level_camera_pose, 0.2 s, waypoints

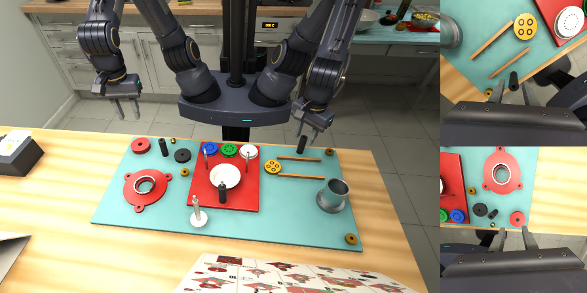R -279 451 553, 0 100 0, -100 0 -4, 36. L 252 552 545, 0 100 0, -66 0 75, 38. Base. Camera 1495, -2 73 68, 100 3 0
R430613388500600500400500496036 L563638386500600500434500575038 B500500500

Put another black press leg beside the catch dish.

R430613388500600500400500497036 L563641386500600500435500576038
